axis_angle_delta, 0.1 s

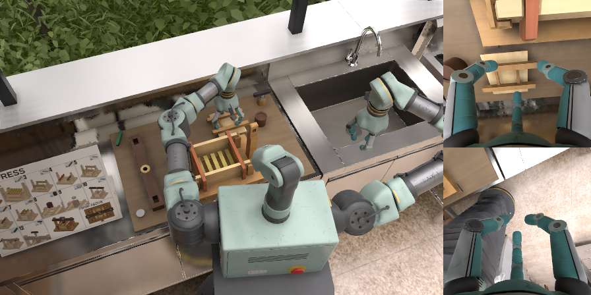R 328 -345 306, -1 0 -100, -60 -80 0, 31, tips 0 -24 146, 20 12 146, -20 11 146. L 605 72 102, -3 3 -100, -67 74 5, 76, tips 0 47 147, 40 -23 147, -40 -23 147. Base. Camera -394 163 1352, 57 -4 -82, -7 -100 0

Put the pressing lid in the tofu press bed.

right position: 0.0 0.0 0.0; gripper: 3.1; thumb: 0.0 -0.1 0.0; index: 0.0 0.0 0.0; middle: 0.0 0.0 0.0
left position: 3.1 -1.9 -3.9; rotation: -0.32 -0.24 0.92 4.9; gripper: 10.0; thumb: 0.0 1.5 0.0; index: 1.4 -0.8 0.0; middle: -1.4 -0.8 0.0
base: 0.0 0.0 0.0
